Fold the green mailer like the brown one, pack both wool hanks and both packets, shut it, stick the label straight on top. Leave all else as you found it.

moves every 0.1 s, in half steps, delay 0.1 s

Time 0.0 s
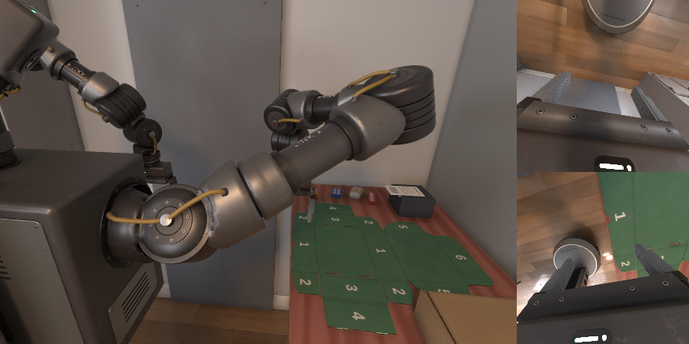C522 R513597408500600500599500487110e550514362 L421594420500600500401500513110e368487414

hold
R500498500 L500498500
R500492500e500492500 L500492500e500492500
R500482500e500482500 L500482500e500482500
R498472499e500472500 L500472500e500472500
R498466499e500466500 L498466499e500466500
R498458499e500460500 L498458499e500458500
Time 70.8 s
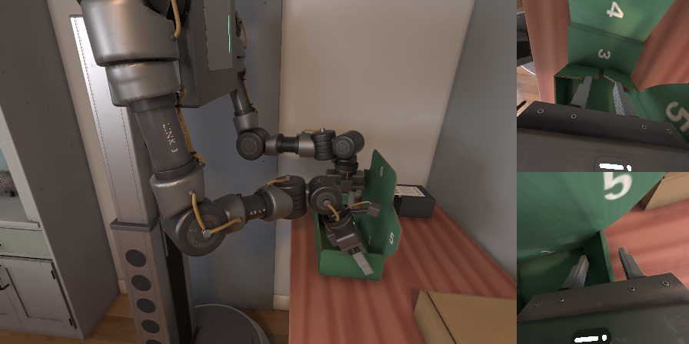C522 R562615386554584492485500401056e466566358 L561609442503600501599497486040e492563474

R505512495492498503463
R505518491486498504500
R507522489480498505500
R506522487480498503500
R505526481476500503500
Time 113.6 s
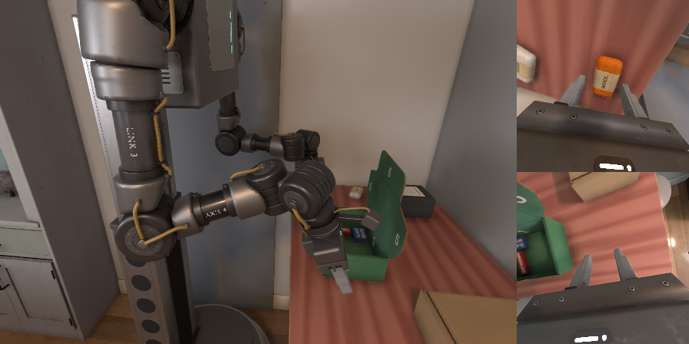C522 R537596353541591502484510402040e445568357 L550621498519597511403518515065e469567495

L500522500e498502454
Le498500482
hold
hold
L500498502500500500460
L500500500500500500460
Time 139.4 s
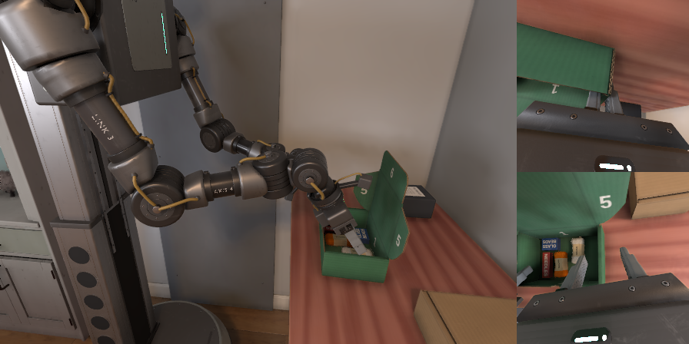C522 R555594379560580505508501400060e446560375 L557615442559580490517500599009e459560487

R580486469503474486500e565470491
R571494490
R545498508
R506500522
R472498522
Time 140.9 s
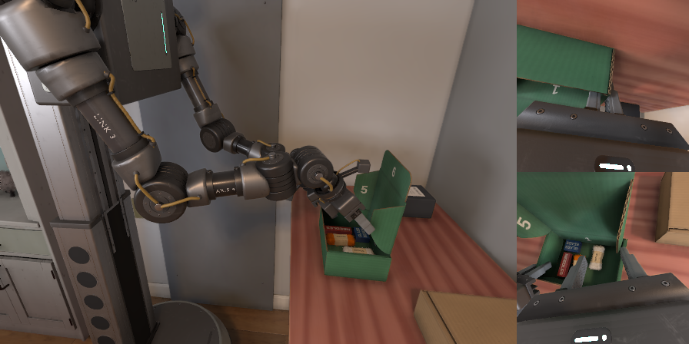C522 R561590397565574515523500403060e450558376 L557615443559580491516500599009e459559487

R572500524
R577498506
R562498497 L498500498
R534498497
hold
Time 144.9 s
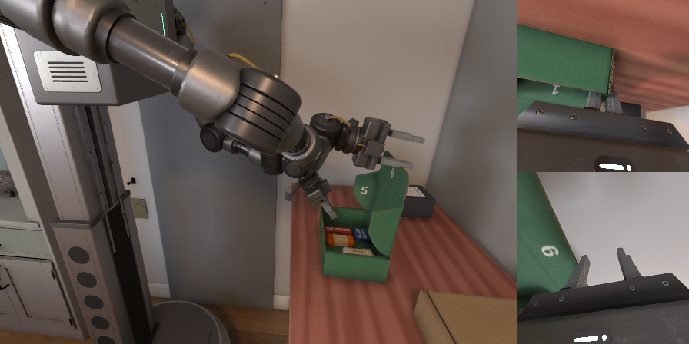C522 R585547399597517483517401497050e494515350 L557615442559580490517500599009e459560487

R459504509
R445508511
R437512513
R437516513
R441528513
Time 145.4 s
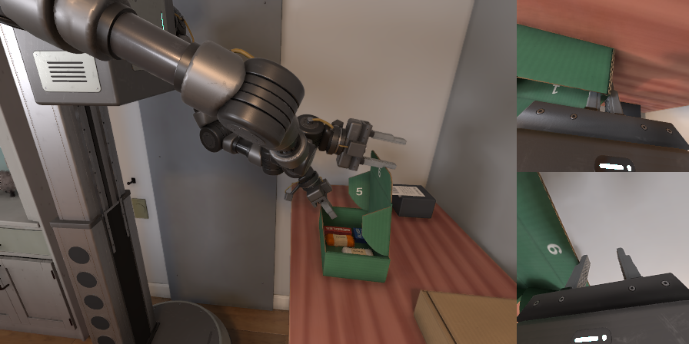C522 R572549401597517483516401497049e496511352 L557615442559580490517500599009e459560487

R451540510
R463556509
R476570506501500506500
R490574505504500520500e471554468
R500556502507500536500e458562433
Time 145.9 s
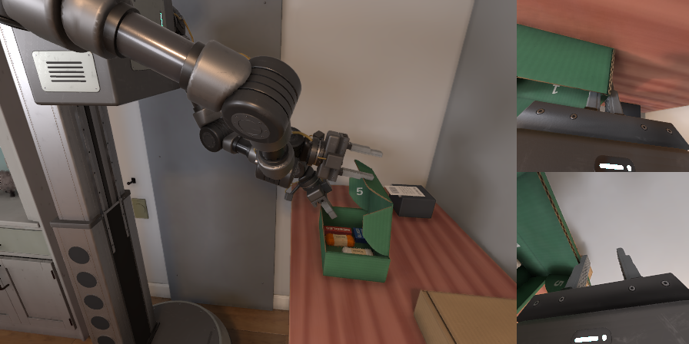C522 R565561403596524483524403496049e495515355 L557615442559580490517500599009e459560487

R504538502510500545500e443574424
R504528500510498547500
R506524500510498547500
R508526499508498549500
R506530500508500551500
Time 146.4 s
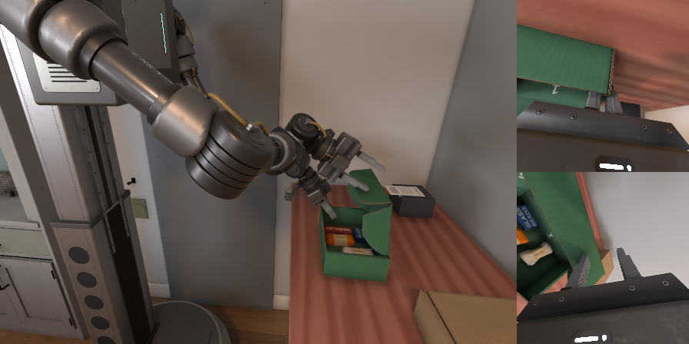C522 R567567403579559486559420490050e481534346 L557615442559580490516500599009e459560487

R502532500509500555500
R498536500507502562500
R494538500508502568500
R490540501508502570500
R488534501507502566500
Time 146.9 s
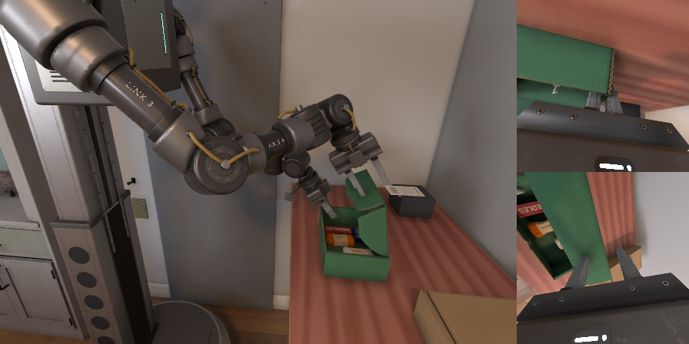C522 R566574403540591489590459486050e476541370 L557615442559580490516500599009e459560487

R488524503504500544500
R494512500502500522500
R496508500
hold
R500504500
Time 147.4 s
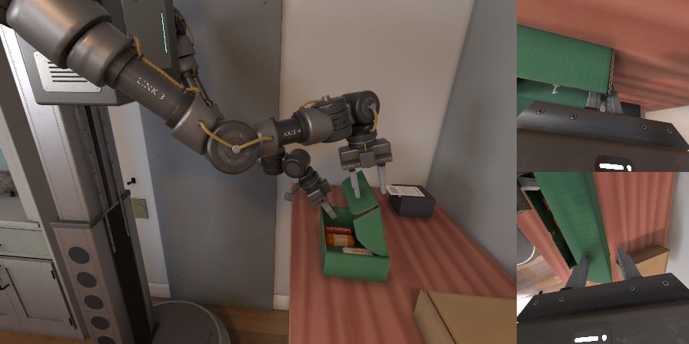C522 R565576403526596491595473485050e480536378 L557615442559580490516500599009e459560487

hold
R500504500500500500481
R496510502501500508500
R491516507501500514500
R489520507502500518500
R487522509503500516500
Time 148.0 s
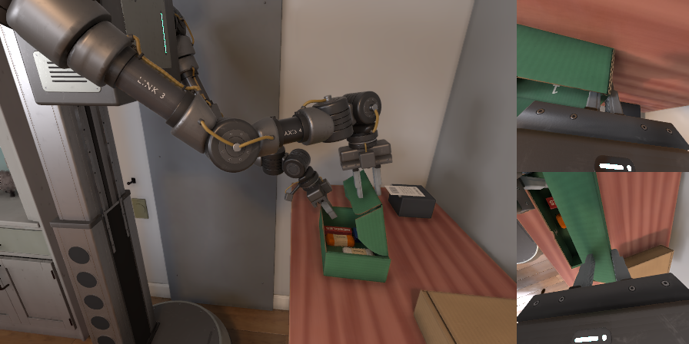C522 R563577403519598491597480485031e481534380 L557615442559580490516500599009e459560487

R485522509503500510500
R481522510
R479522508500500496500
R479522508499500490500
R477526508499500486500
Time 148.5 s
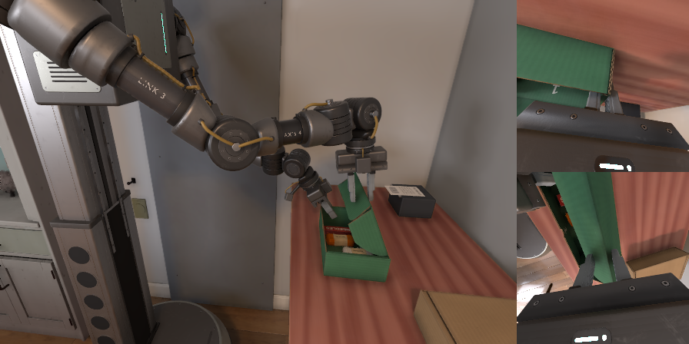C522 R559581404516598492597483485032e478537380 L557615442559580490516500599009e459560487

R473530508497498484500
R481526508499498488500
R490520505
hold
R502510504
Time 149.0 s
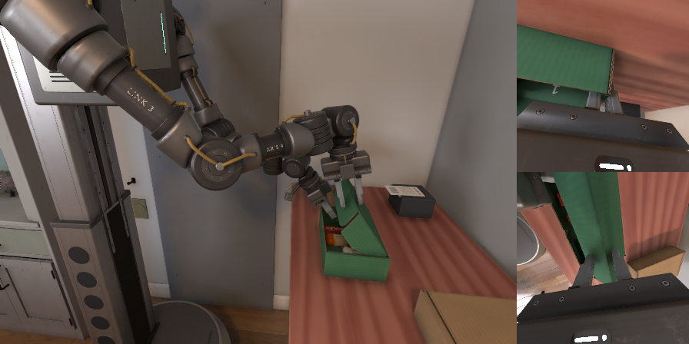C522 R555584405526596491595473486032e472544376 L557615442559580490516500599009e459559487

hold
L502502500500500500500
hold
hold
hold
R502508502500500502494 L500502500500502500519
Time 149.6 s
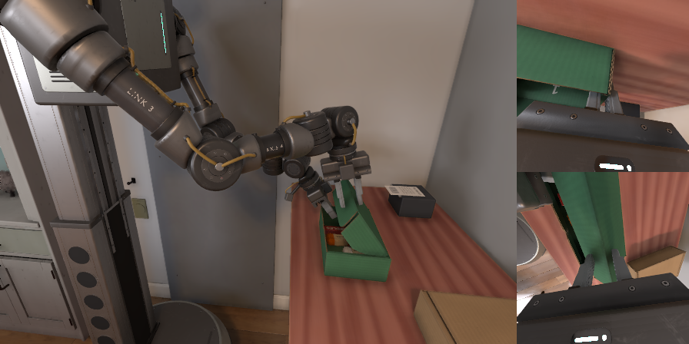C522 R555584405525596491595473486032e472544376 L557615443559580491516500599009e459559487

hold
hold
R502506502500500500490
hold
R500504500500500500507 L490480503500500502500
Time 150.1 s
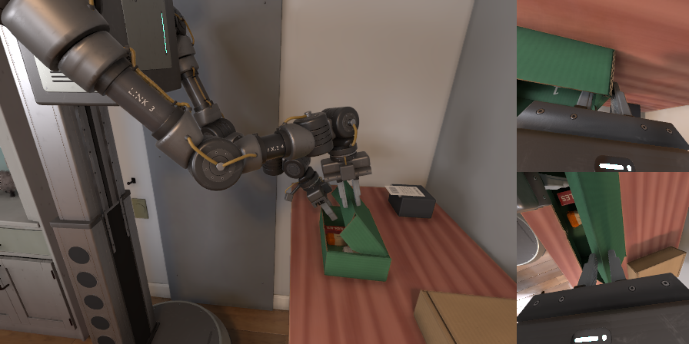C522 R555585406526596491595473486020e472544377 L557616443559580490517499599028e459560487

L488476503
hold
hold
hold
R502502500 L502500500
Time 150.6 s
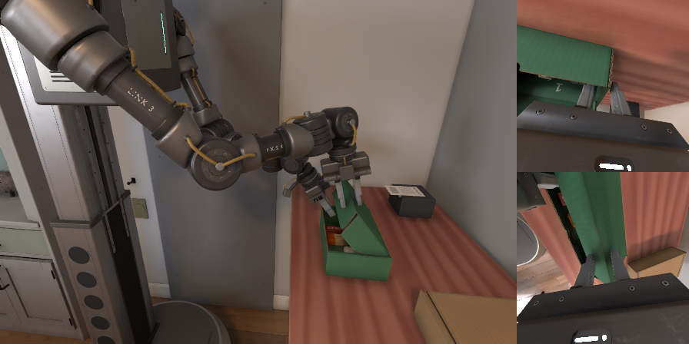C522 R555585406525596491595474486028e472544377 L555613443559580490517500599028e458560488

hold
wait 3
R502504498 L490482503
R502508496 L480462506500500502500
R494518497497502490500 L473444512500502504500
R484528499496500480500 L480440520500506504500
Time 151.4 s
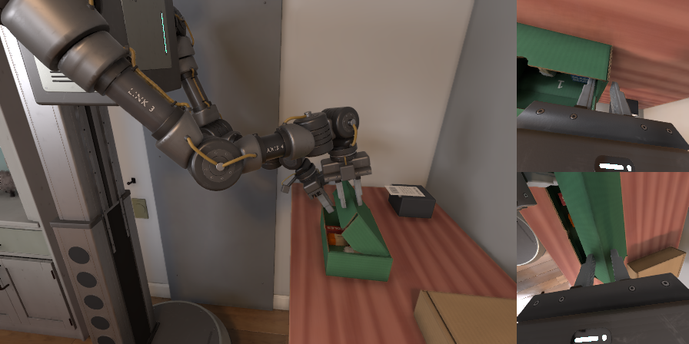C522 R554586406529595491594470486029e471544376 L552605445557581490517500598028e455561491

R476536500496500474500 L499440536502514504500
R478538502498498472500 L516444553506524503500
R480540502498500472500 L534444569508532501500
R482540503498498472500 L536446573508534499500
R482538503498498472500 L525464554504524500500
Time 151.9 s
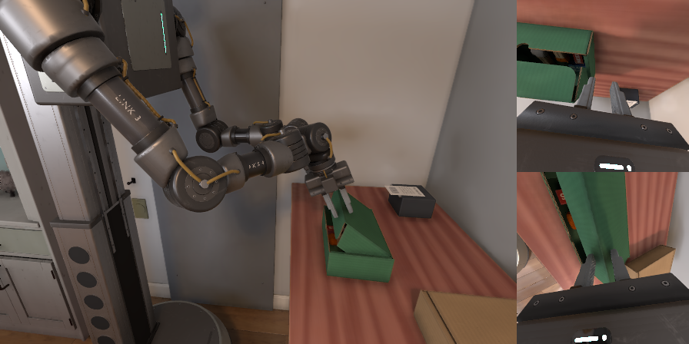C522 R550593406548587489586451487029e464551363 L556593457554583483535496593028e454562490

R484540503498498472500 L510484525
R484540501498500474500
R488536501498500476500
R492526501499500484500
R496512500
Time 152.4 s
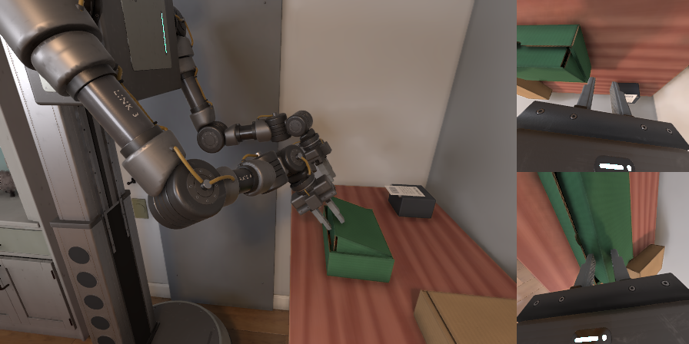C522 R547601407564576488575435488029e465549352 L557591460553583481540495592028e455561488

hold
hold
R502504504502498524513e488512529 L500500498
R504508506504498546500
R502512506505500560500
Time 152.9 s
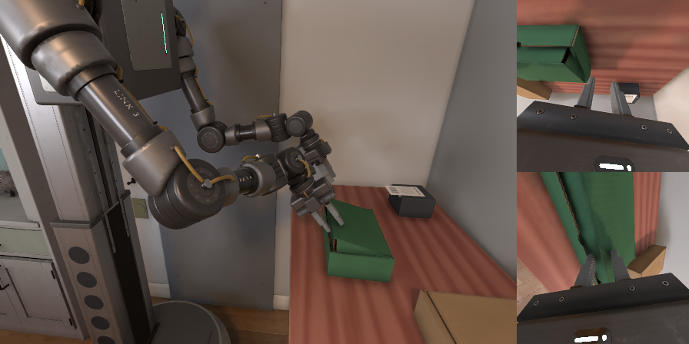C522 R547602407555583489582444488036e463551357 L557591459553583481540495592028e455561488

R496518504505500558500
R494522504504500552500
R492528503504500544500
R494530502503502534500
R496528502502502522500
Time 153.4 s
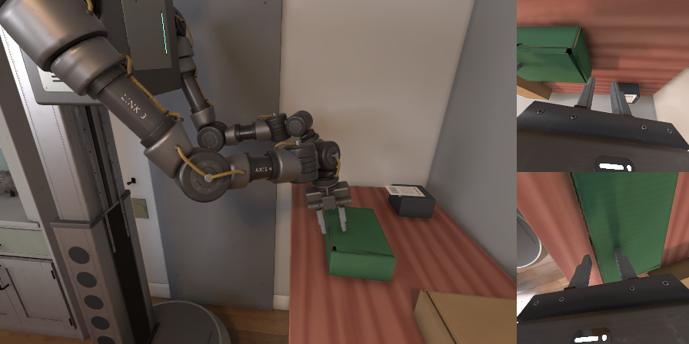C522 R546607408518598492597481487042e468547376 L557591460553583481540495592028e455561488

R498520500501500512500
R498510500500500504500
R498508500
hold
hold
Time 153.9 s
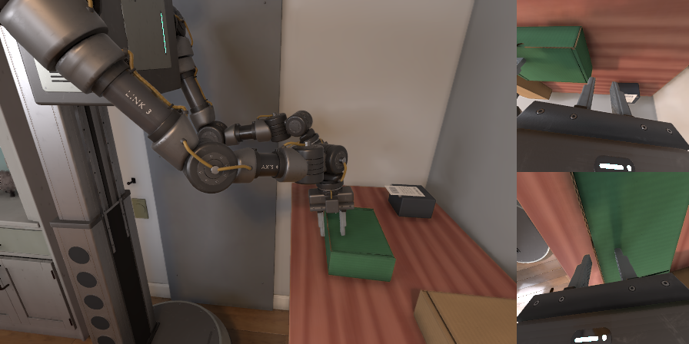C522 R546609408514599493598485486042e469546378 L557591460553583481540495592028e455561488

R500474500497500490500
R500444500496500480500
R500442500
R498472498499500492500
hold
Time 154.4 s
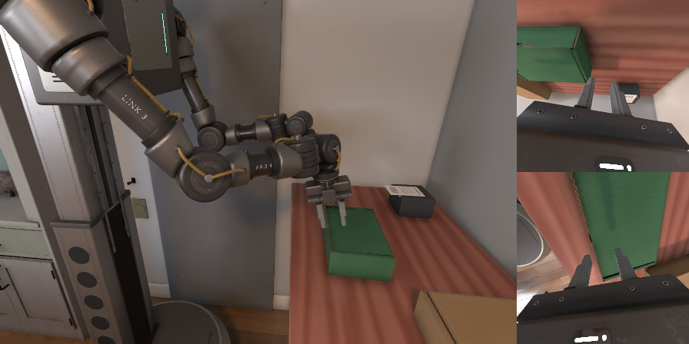C522 R545601408523597491596476486042e466549375 L557591460553583481540495592028e455561488

R502500500
hold
hold
B501500500
B509500500
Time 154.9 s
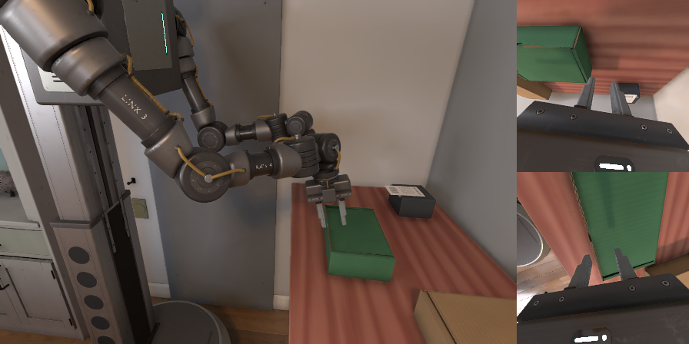C522 R546601408523597491596476486042e466549375 L557591460553583481540495592028e455561488

B523500500
B540500500
B552500499
B557500499
B556500499
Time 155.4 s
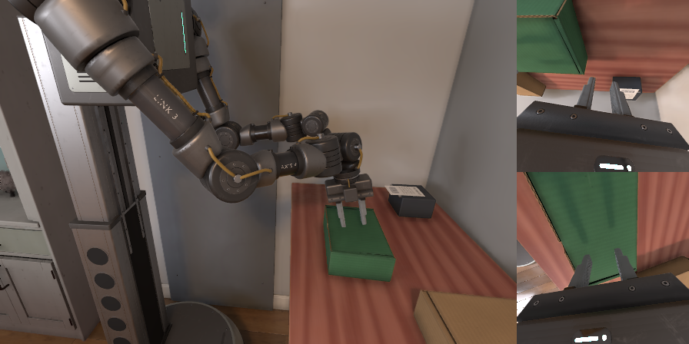C522 R566601407523597491596476487042e486549373 L577591459553583481540495592028e474561487

B548500500
B535500500
B518500500
hold
hold
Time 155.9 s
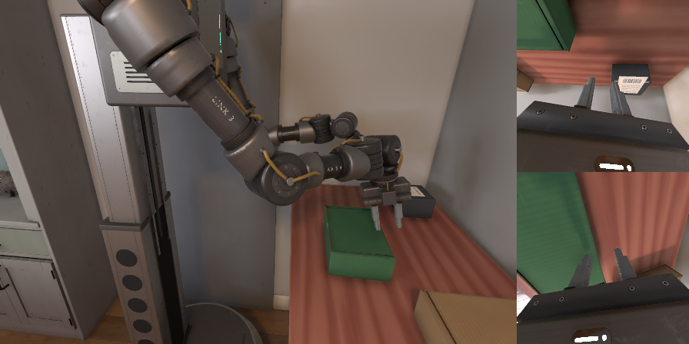C522 R582602405522597491596476487042e501549372 L593591457552583481540496592028e490561485

hold
hold
hold
hold
hold
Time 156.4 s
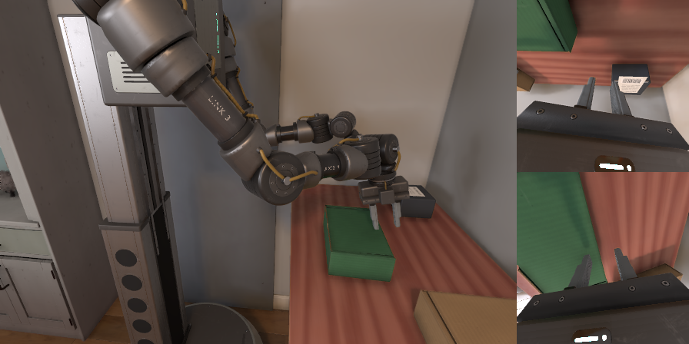C522 R581601406523597491596476487042e501549372 L592591457553583481540495592028e489561485

hold
hold
hold
hold
R489494483511516493500 L506506520505524484496
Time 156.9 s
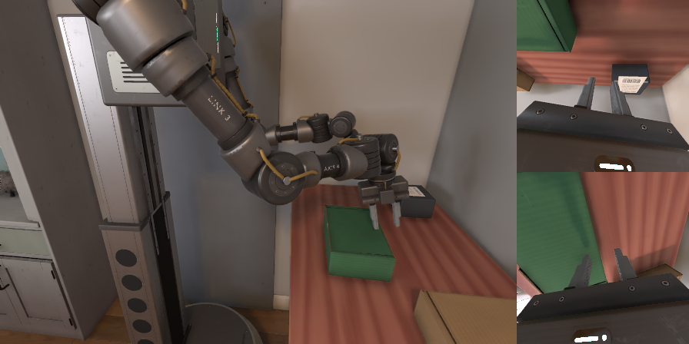C522 R581601406523597491596476487042e501549372 L592591457553583481540495592028e489561485

R473488464523532484500 L507508540509548467500
R462484449532542479500 L506512554514562455500
R460482451532542477500 L506512550516562453500
R464482451532544477500 L510518545522556448500
R466484449532544477500 L515522541528550444500
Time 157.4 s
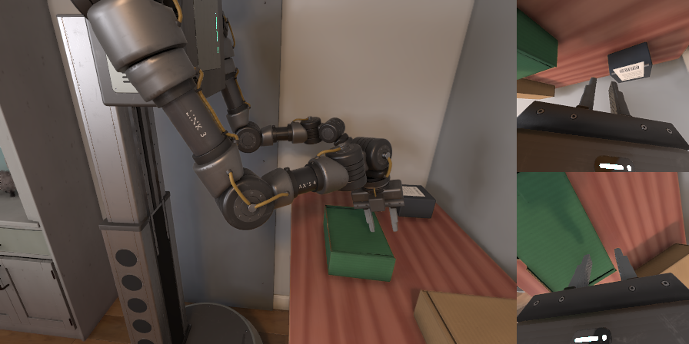C522 R573597395538592505581469450042e483560365 L594594468567564463569463562024e484563498

R468482448532544477500 L516526529533542439500
R464482447532544477500 L516526521535532437500
R464480447532544477500 L513526513537524437500
R464480447532542477500 L513524511537520439500
R468480446532542477500 L513524507537516441500
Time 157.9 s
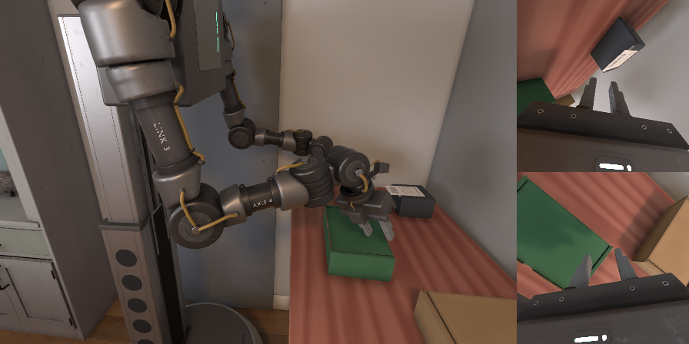C522 R565593384556582511555474421042e460566365 L597600472582541460554422532024e478563509

R470482448530540479500 L513522507538514443500
R479488466521528486500 L514522503538512445500
L522520502536510449500
R500500496 L540522497527508460500
R502502498 L554522494518506474500
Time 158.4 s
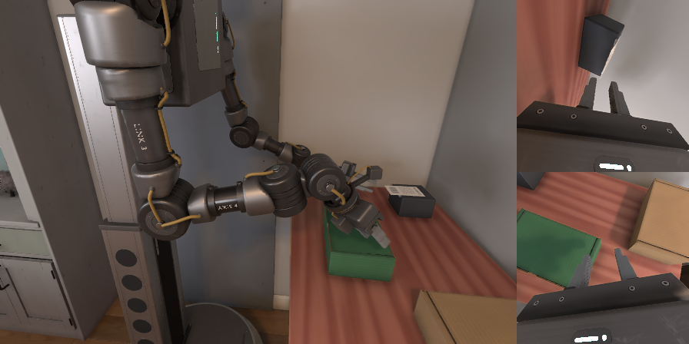C522 R561590377565575511537481409042e449567371 L603606473590514459516401501024e485561508

L544512494509502487500
L520506496
L500500500500500500500
hold
hold
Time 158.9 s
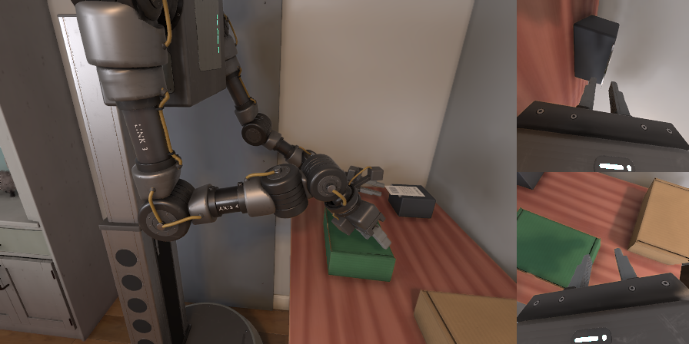C522 R561590377565575511537481409042e449567371 L607606472590511459512401499024e493559506

L516502499
L532502497
L544500494
L540500495
L528498496
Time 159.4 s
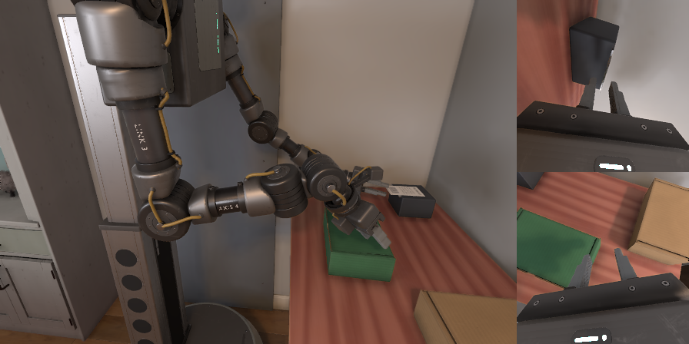C522 R561590377565575511537481409042e449567371 L614607472590512459512401499024e502555503

hold
hold
hold
hold
R500500500500502500460 L500500502500500500476
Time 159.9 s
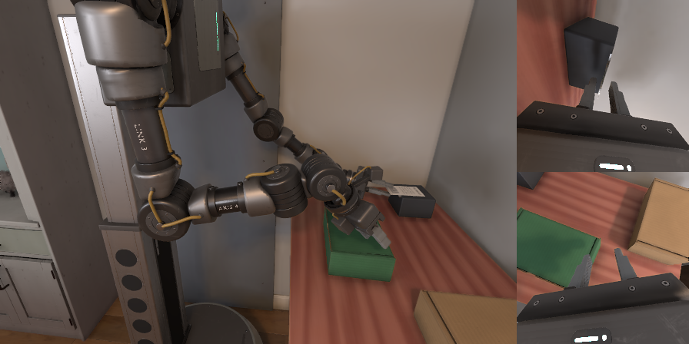C522 R561590377565575511537481409042e449567371 L615607472590512459512401499024e504554502

R500500500500502500460
R500500500500500500460
hold
hold
hold
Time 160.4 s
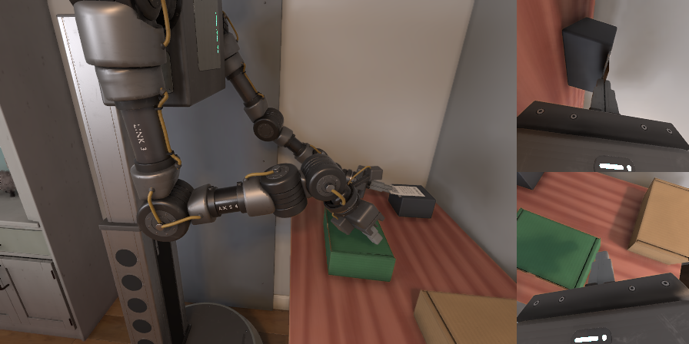C522 R561590377565575511537481409000e449567371 L615606472590511459511401499000e504553502

L500492498
L498468500
L500438498500500498500
L506414498499500492500
L505416492499500488500e473512508
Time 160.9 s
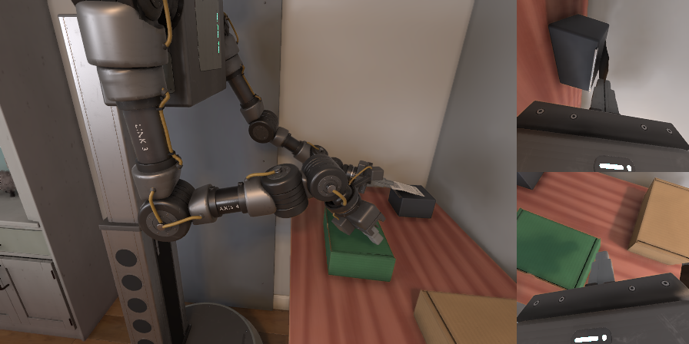C522 R561591377565575511537481409000e450567371 L616597471590510459511401499000e498557506

L497438482499502490500
L469468458
L430486431500502498500
L400494410498502498500
L386496401
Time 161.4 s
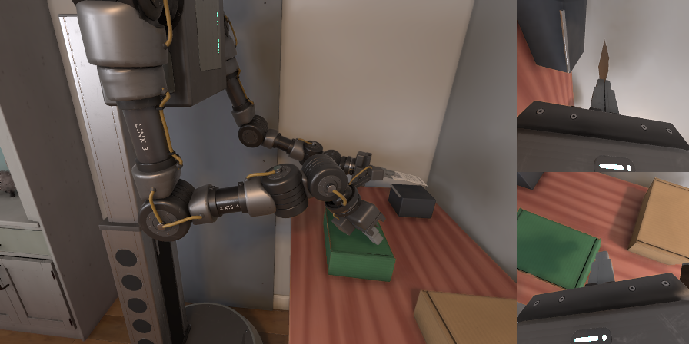C522 R561591377565575511537481409000e449567371 L603589458590506457506400499000e484562504

L384498399500502498500
L386500399500504500500
L388500401
L388500401e403510446
L386500401500502500500e405504441
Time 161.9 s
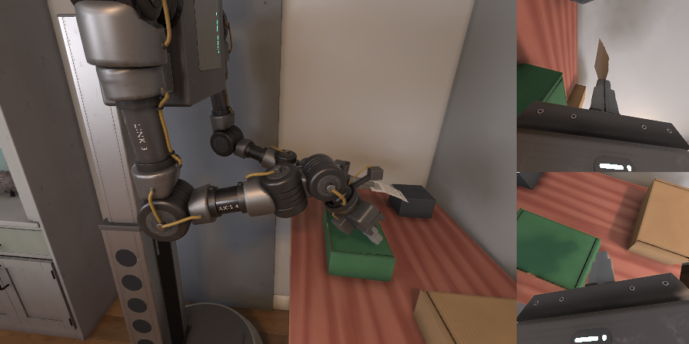C522 R561591377565575511537481409000e449567371 L576588435589506456507400499000e461567493

L386500399e409498441
Re501502488 L407498419500504500500e428496456
Re503504458 L450500454500502500500e462498475
Re506504429
Re511500415 L502502500
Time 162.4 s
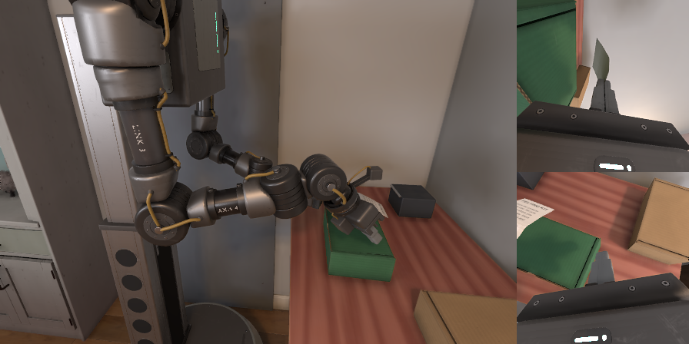C522 R561590377565575511537481409000e450568364 L561588422589506454507400499000e447567484

Re515496413
R505502508506500502500e517494442 L489502491
R517504531518500503500e523498512 L463508467500502502500
R529506556530500504500e532500572 L448520452500502506500
R536508569536500503500e538500593 L463536463501500512500
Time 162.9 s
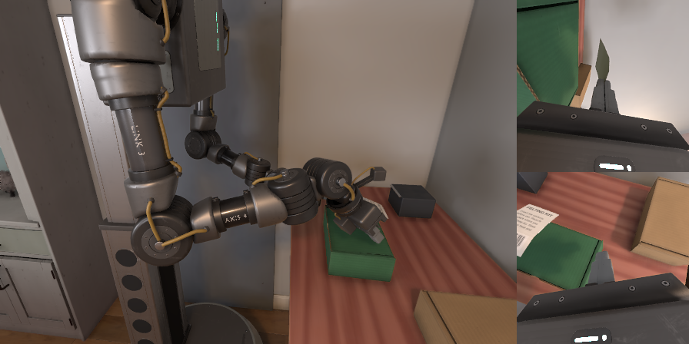C522 R564591381564574518537490407000e455567358 L557590417588508454508400499000e444566482

R533506562532500503500 L487542485501500512500
R519504537520500502500 L502528496501500508500
hold
R500500500
hold
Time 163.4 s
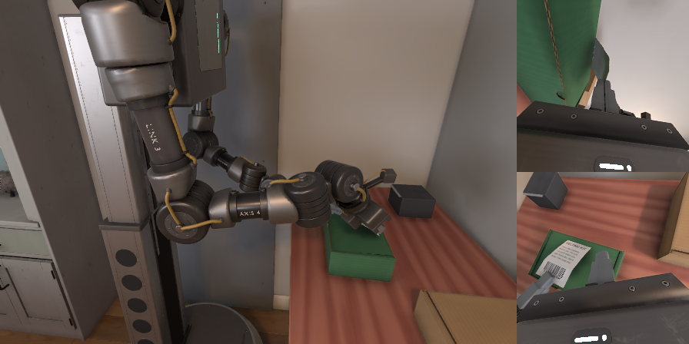C522 R568592389563572529536505407000e460566368 L555595414588513454514401498000e443566480

hold
hold
L502500502
L502500502
L502500502
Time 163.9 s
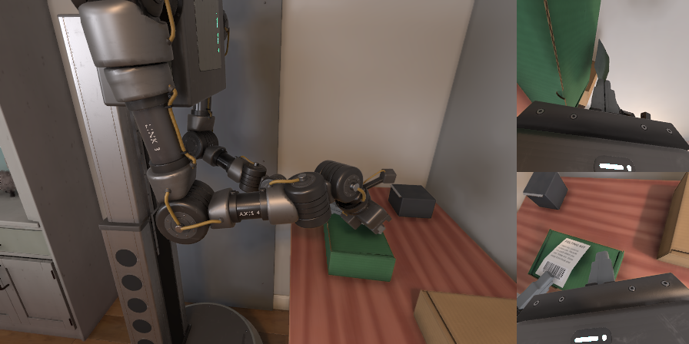C522 R568592389563572529537505407000e460566368 L555595415588513454514401498000e443566480

hold
hold
R510506529 L498518498502498506500
R521510557 L494534496503496510500
R526514576 L490546497503498512500
